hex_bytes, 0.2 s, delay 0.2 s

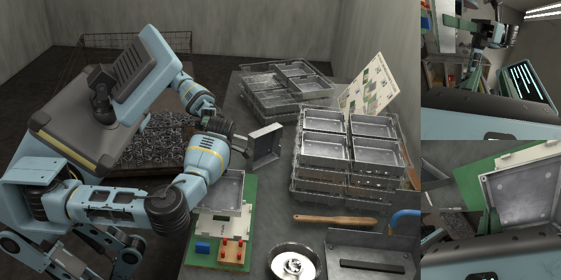R 41 833 1098, 4 95 32, -13 32 -94, 3. L -19 746 1209, -15 -31 -94, 4 -95 31, 40. Base. Camera 989, 0 54 84, 100 0 0

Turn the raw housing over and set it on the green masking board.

84A81B94F6DC8067FAFFF800800800800800800A36800800800
